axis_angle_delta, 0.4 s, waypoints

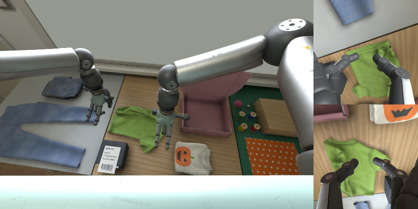R 401 -38 125, -5 1 -100, -99 16 5, 30, tips 0 -25 145, 23 103 129, 0 23 147, -23 103 129. L 512 268 102, -4 3 -100, 84 -54 -5, 28, tips 0 24 145, 23 -103 129, 0 -22 147, -23 -95 135. Base. Head 0 57. Camera 126 1 749, 54 0 -84, 0 -100 0

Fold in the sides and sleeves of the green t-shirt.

right position: 11.8 3.7 -4.5; rotation: 0.16 0.62 -0.77 3.8; gripper: 2.8; thumb: 0.0 0.1 0.0; index: 0.0 -0.1 0.0; middle: 0.0 -0.1 0.0; ring: 0.0 0.0 0.0
left position: 0.0 0.0 0.0; gripper: 2.8; thumb: 0.0 0.0 0.0; index: 0.0 0.0 0.0; middle: 0.0 0.0 0.0; ring: 0.0 -0.4 -0.4
base: 0.0 0.0 0.0
